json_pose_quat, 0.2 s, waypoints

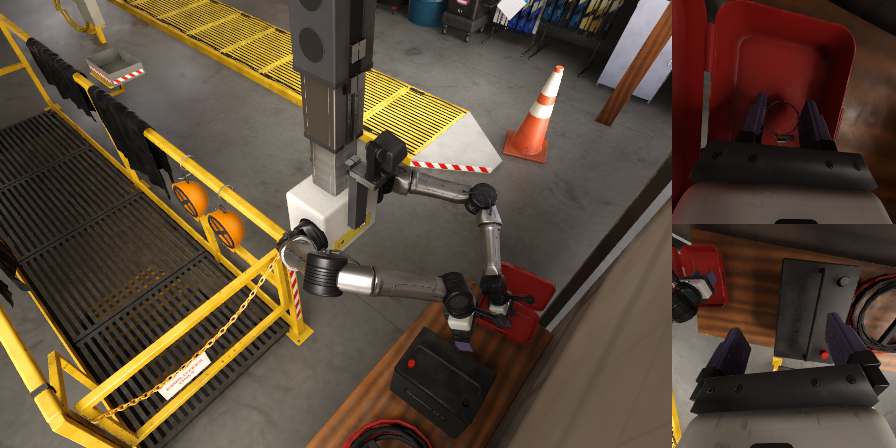R 615 -126 333, 40 14 -91, 34 -94 0, 94. L 674 212 -1, 55 10 -83, 18 -98 0, 41. Base. Camera 689 -739 1363, -44 48 -76, 74 67 -1
{"right": {"position": [0.615, -0.126, 0.333], "rotation": [0.038, -0.962, -0.168, -0.212], "gripper": 0.094}, "left": {"position": [0.674, 0.212, -0.001], "rotation": [0.028, -0.952, -0.088, -0.291], "gripper": 0.041}, "base": [0.000, 0.000, 0.000]}

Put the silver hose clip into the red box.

{"left": {"position": [0.674, 0.212, -0.009], "gripper": 0.034}}
